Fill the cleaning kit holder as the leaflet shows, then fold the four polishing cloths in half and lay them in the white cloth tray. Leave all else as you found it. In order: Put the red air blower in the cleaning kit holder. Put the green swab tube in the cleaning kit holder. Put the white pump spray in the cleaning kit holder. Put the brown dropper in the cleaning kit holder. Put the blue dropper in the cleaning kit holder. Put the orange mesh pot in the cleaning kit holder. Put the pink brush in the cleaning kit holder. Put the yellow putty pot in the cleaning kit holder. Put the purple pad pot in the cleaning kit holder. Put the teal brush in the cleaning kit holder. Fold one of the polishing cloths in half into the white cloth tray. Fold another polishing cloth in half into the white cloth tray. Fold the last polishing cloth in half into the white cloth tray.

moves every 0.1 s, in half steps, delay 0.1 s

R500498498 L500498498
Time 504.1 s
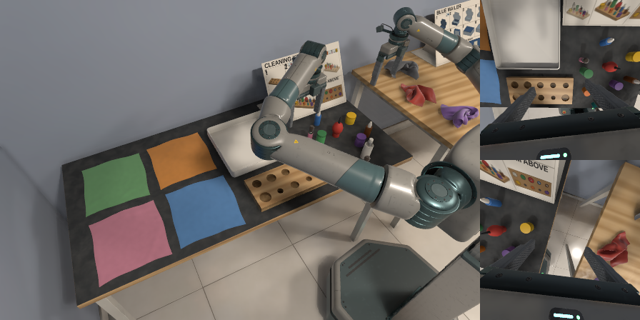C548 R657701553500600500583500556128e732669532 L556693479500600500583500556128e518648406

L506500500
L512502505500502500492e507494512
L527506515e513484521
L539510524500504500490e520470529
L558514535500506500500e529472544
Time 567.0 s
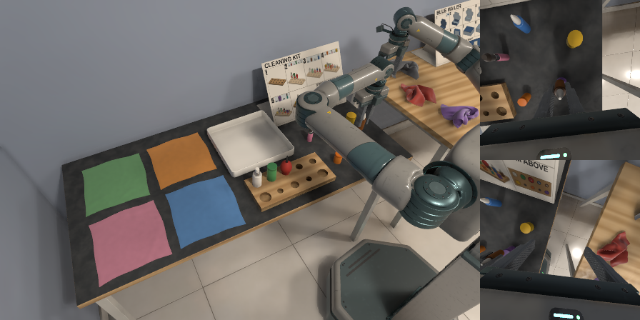C548 R657701553500600500583500556128e732669532 L622721499500600501590500543027e553659449

L392498428
L388498428
L388498426
L390498428
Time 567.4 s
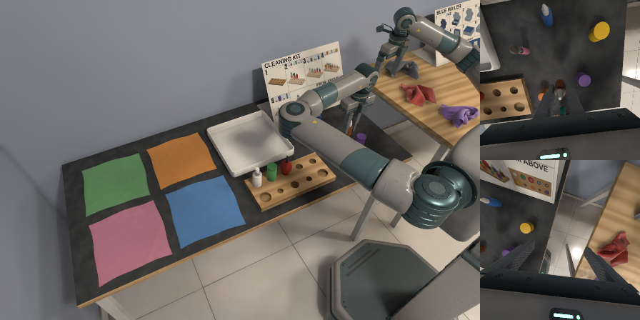C548 R657701553500600500583500556128e732669532 L605721489500600501590500543027e538659436

L394498430
L398498434
L404498437
L413498443
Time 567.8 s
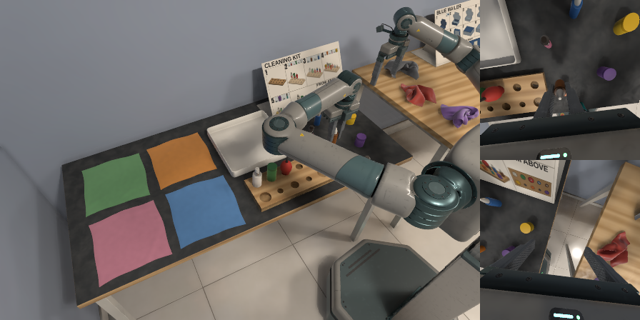C548 R657701553500600500583500556128e732669532 L588721478500600500590500543027e525660421

L423500450
L436510458
L448524465
L462544474
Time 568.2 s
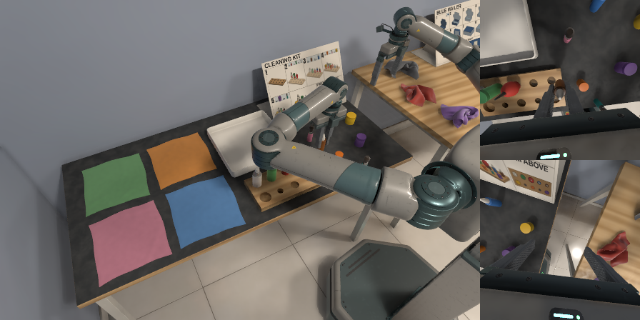C548 R657701553500600500583500556128e732669532 L574722469500600500590500543027e516662406

L475560481
L485560489
L494550492
L498532496
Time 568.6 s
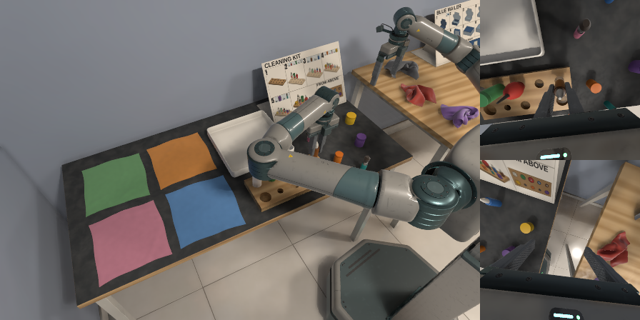C548 R657701553500600500583500556128e732669532 L570731467500600500590500543027e515667402

hold
hold
hold
hold
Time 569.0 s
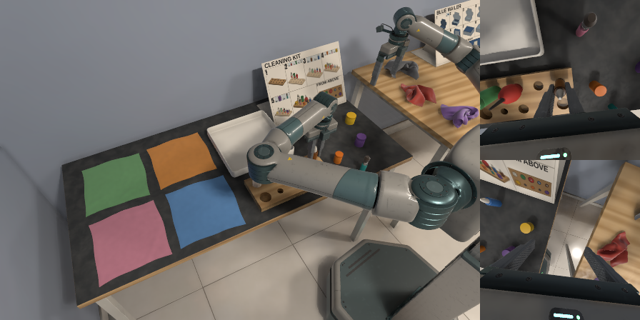C548 R657701553500600500583500556128e732669532 L570734467500600500590500543027e515669402

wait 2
L502500498
L502504498
L502508498
L500512498
L500514498
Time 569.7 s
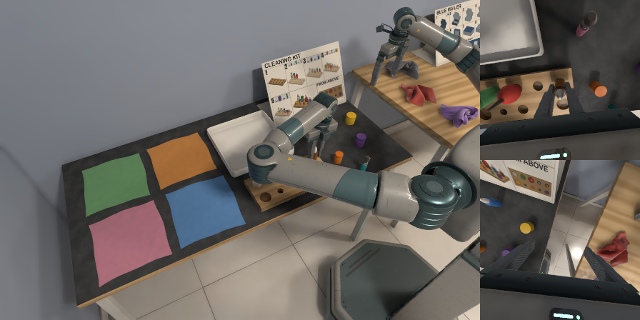C548 R657701553500600500583500556128e732669532 L570735467500600500590500543027e515669402

L500516498
L500516498
L500516498
L500514498
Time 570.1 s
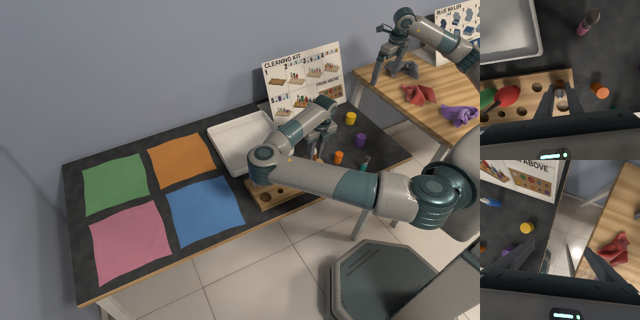C548 R657701553500600500583500556128e732669532 L570737467500600500590500543027e515671402

hold
L500504498
hold
hold
L500500498500500500515
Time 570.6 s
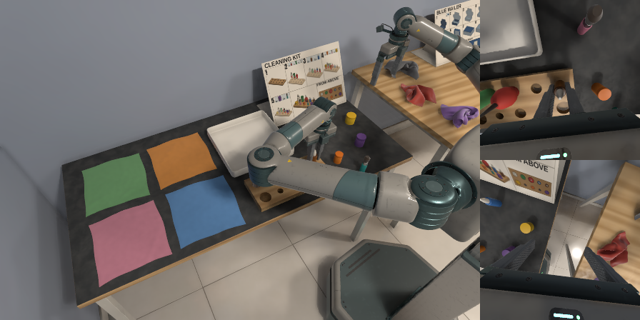C548 R657701553500600500583500556128e732669532 L570739467500600500590500543027e515672402

L500500498500500500514
hold
L502498498
hold
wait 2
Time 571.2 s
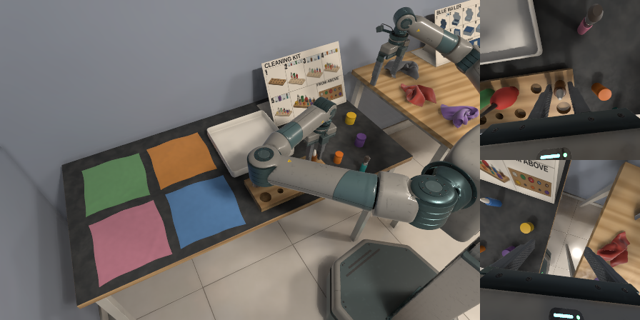C548 R657701553500600500583500556128e732669532 L570739467500600500590500543041e515672402

L500486498
L500468498
L500440498e498462504
L500418498
L500404498
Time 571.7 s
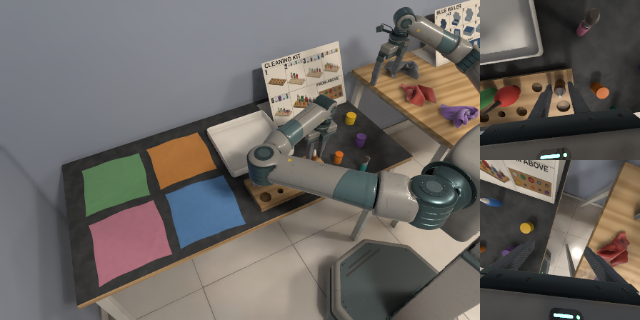C548 R657701553500600500583500556128e732669532 L570735467500600500590500543041e515670402

L502400498500500500503
L502412504
L505432512
L507458526
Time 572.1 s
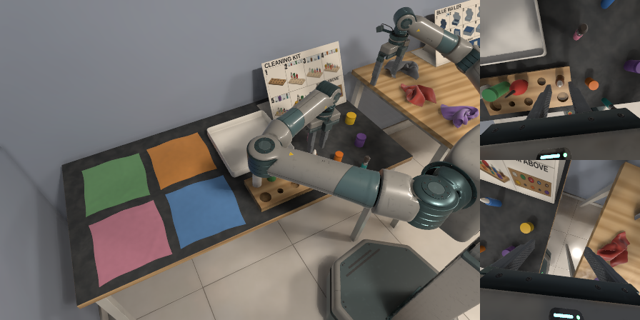C548 R657701553500600500583500556128e732669532 L570719467500600500590500543044e515659403

L510480541
L515492559
L520498575500500500504
L523498591
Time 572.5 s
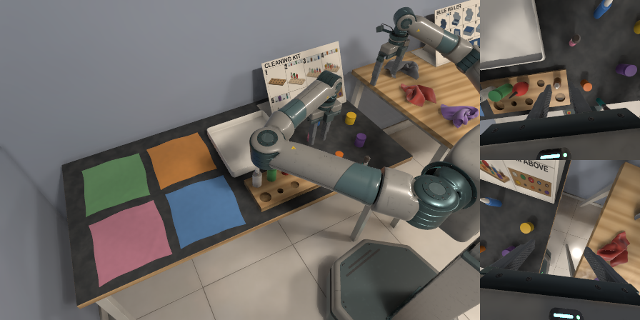C548 R657701553500600500583500556128e732669532 L572716474500600500590500543044e519658410

L526498603
L528498613
L529498619502500500503
L531498622
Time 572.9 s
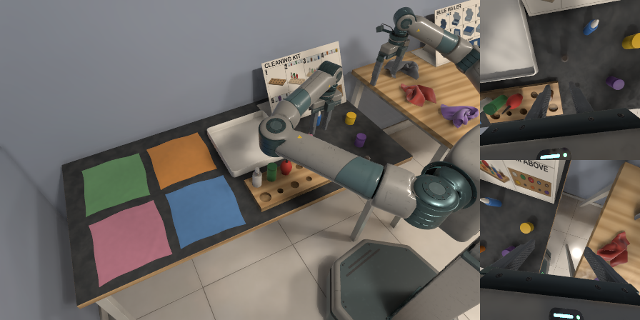C548 R657701553500600500583500556128e732669532 L575716488500600499590500543048e525658421

L531498622
L531498620
L529498617502500502503
L526498607
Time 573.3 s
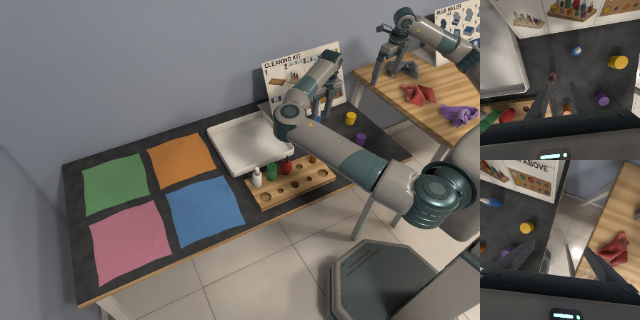C548 R657701553500600500583500556128e732669532 L580716508501600499590500543051e537657435

L521498597
L519504583
L516514567
L511528549
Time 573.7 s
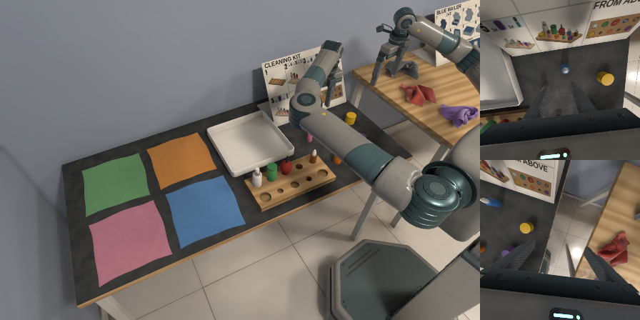C548 R657701553500600500583500556128e732669532 L584716524500600498590500543054e551656447

L508544534
L503558518
L500568508
L500576500
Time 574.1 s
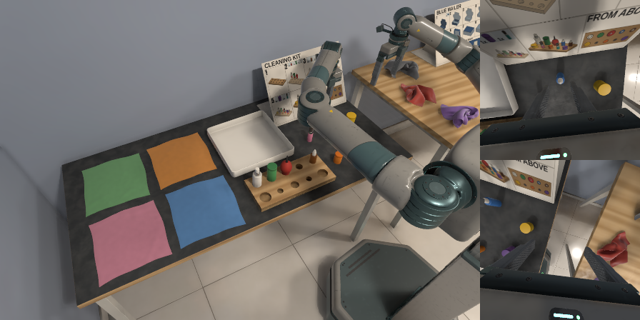C548 R657701553500600500583500556128e732669532 L586722531500600499590501543054e557659451

L500578498502500500500
L500572498
L500564496
L500548498
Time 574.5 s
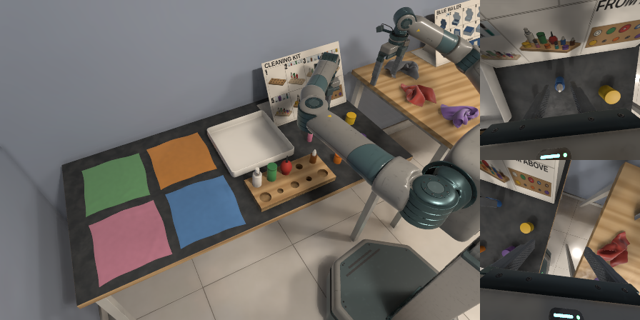C548 R657701553500600500583500556128e732669532 L586735532500600499590500543054e558667451

L500534496
L500518498
hold
L500502496
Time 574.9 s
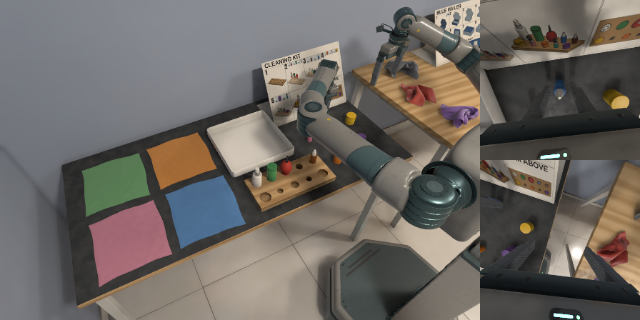C548 R657701553500600500583500556128e732669532 L586741532500600500590500543054e558670451

hold
hold
hold
L500498498500500500496
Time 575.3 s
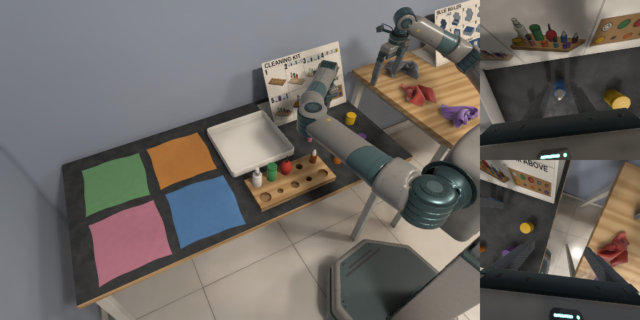C548 R657701553500600500583500556128e732669532 L586741532500600500590500543054e558670451

hold
L500498498500500500496
L500498496
L500498496500500500496
